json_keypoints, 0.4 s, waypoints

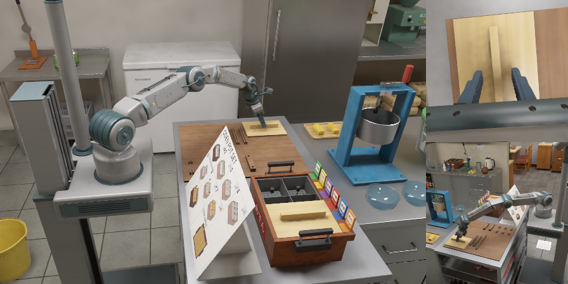R 698 452 51, 41 -1 -91, -2 -100 0, 44. Base. Camera 228 -1004 859, 13 84 -52, 99 -15 1
{"arm": {"points": [648.7, 453.0, 160.7, 698.6, 483.8, 51.2, 697.2, 419.5, 51.3]}, "base": [0.0, 0.0, 0.000]}

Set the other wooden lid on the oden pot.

{"arm": {"points": [648.4, 452.1, 144.1, 698.5, 483.1, 34.7, 697.1, 418.8, 34.8]}, "base": [0.1, 0.0, 0.000]}
